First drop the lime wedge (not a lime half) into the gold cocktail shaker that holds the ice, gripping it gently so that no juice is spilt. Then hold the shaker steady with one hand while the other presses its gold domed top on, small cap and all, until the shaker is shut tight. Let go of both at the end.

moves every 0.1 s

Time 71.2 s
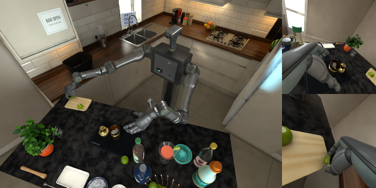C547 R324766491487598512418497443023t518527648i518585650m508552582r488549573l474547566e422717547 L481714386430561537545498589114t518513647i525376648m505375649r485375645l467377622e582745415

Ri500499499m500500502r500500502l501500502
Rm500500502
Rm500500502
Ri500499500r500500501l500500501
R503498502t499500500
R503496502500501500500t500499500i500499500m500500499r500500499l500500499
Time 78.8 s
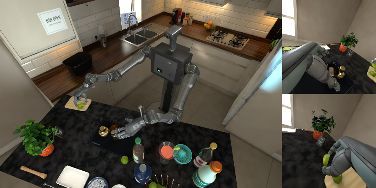C547 R369740444496591459419473448033t518520648i518590649m508553579r488549571l474548564e434741542 L462724381431561540556509583114t518513647i525376648m505375649r485375645l467377622e571746420

R555488461488499489500 L490514493
R555488461488499489500 L492516493501502501500
R555486462489499489500 L493517494502502500500
R555486462490500489500 L495518494503502500500
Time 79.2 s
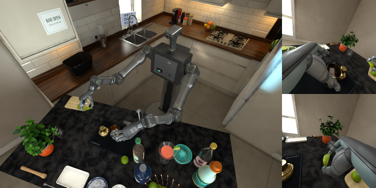C547 R387737430506585447416476451033t518520648i518590649m508553579r488549571l474548564e441745535 L459729378432560542558509581114t518513647i525376648m505375649r485375645l467377622e569745421

R555486463491500488500 L496518495504502499500
R555486462491500488500 L498519496504502499500
R555487463492500488500 L499519497504503499500
R555487463492500489500 L499519498504503499500
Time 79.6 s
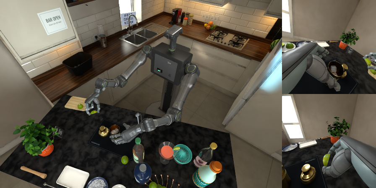C547 R403733418515578440413481454033t518520648i518590649m508553579r488549571l474548564e449746526 L458735377433559546560505580114t518513647i525376648m505375649r485375645l467377622e569745421

R556488463493499489500 L498519499504502499500
R556490462493499489500 L498519500504502499500
R556493462494500489500 L497519502
R556496461494500489500 L497519504
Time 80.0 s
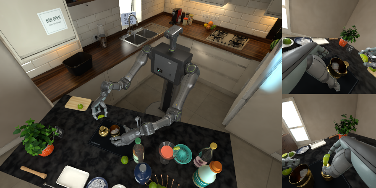C547 R423729404526570433412490455033t518520648i518590649m508553579r488549571l474548564e459746517 L457742376436557551562500578114t518513647i525376648m505375649r485375645l467377622e568745422

R556499461494500490500 L496517505
R555504462494500490500 L497513505
R548509467494500491500 L497509504
R539512473495500492500 L498507504
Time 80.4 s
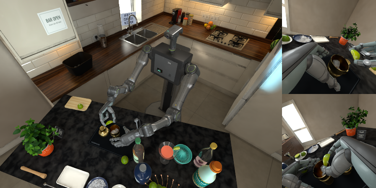C547 R441730390533562429411497455033t518520648i518590649m508553579r488549571l474548564e471746509 L456747377436557551562500578114t518513647i525376648m505375649r485375645l467377622e568747423

R526515482496500494500
R516516490 L499503503
R508514496
R504509499
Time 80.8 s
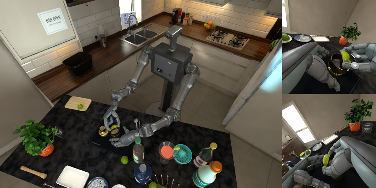C547 R448735385537558427411500455033t518520648i518590649m508553579r488549571l474548564e476748507 L455749378436557551562500578114t518513647i525376648m505375649r485375645l467377622e567748424

R502505501
hold
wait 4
R499498502
R497499502 L500498503
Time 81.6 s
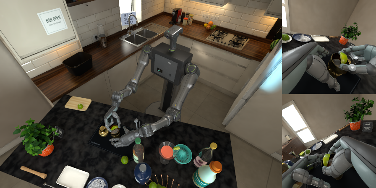C547 R449736384537558427411500455033t518520648i518590649m508553579r488549571l474548564e477749507 L455749378436557551562500578114t518513647i525376648m505375649r485375645l467377622e567748424

hold
hold
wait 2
R500499502t500504500i500496500
R499500502t500501500i500499500
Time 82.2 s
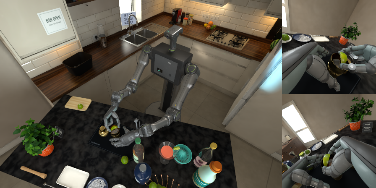C547 R448736385537558427411500455033t518520648i518590649m508553579r488549571l474548564e477749507 L455749378436557551562500578114t518513647i525376648m505375649r485375645l467377622e567748424

Rt500499500i500501500
R499499502
Rt500499500i500501500
R500495502t500499500i500501500
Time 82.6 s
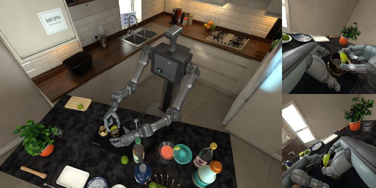C547 R447737385537558427411500455035t518519648i518591649m508553579r488549571l474548564e476749508 L455749378436557551562500578114t518513647i525376648m505375649r485375645l467377622e567748424

R498486503t500497500i500503500 L500498502
R493476506500500499500t500494500i500507500m500500503r500500502l500500502
R478473516500501496500t500491500i500509500m500499506r500498503l500500503
R464478526500501493500t500489500i500510500m500500507r500498504l500500503
